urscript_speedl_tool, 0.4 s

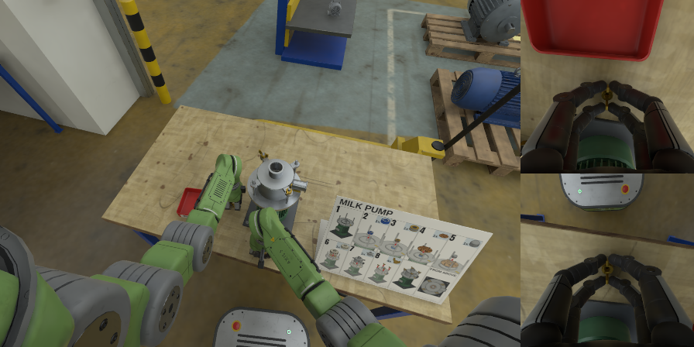R 13 886 262, 0 100 0, -99 0 11, 1, tips 18 -8 147, 18 9 147, -18 8 147, -18 -9 147. L -103 884 451, 0 100 0, 9 0 100, 2, tips 18 9 147, 18 -8 147, -18 -9 147, -18 8 147. Base. Head 6 56. Camera 1647, 0 83 56, 100 0 0

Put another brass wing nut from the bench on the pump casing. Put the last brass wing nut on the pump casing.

speedl(in_tool([0.000, 0.000, -0.041, 0.00, 0.00, 0.00]), a=5) # right
rq_move(255) # right
set_thumb([0.000, 0.007, -0.003]) # right
set_index([0.000, -0.009, -0.003]) # right
set_middle([0.000, -0.010, -0.004]) # right
set_ring([0.000, 0.008, -0.004]) # right
speedl(in_tool([0.000, 0.000, 0.000, 0.00, 0.00, 0.00]), a=5) # left
rq_move(254) # left
set_thumb([0.000, -0.007, -0.002]) # left
set_index([0.000, 0.009, -0.003]) # left
set_middle([0.000, 0.011, -0.004]) # left
set_ring([0.000, -0.009, -0.002]) # left
set_base([0.000, 0.000, 0.000])
set_head([0.00, 0.00])
